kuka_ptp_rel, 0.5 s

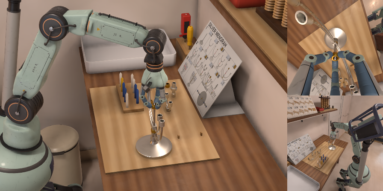R joints 25 9 84 4 76 -141, 431 -191 216, 0 -2 -100, -43 90 -2, 17, tips 0 -16 146, 14 8 147, -15 8 147. Torso joints 143. Base. Camera 27 -1601 1201, 21 81 -54, 97 -25 0

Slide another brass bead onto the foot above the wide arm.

PTP_REL {A1 -0.12, A2 0.68, A3 2.85, A4 0.31, A5 -3.32, A6 -0.22}
GRIP(1.8)
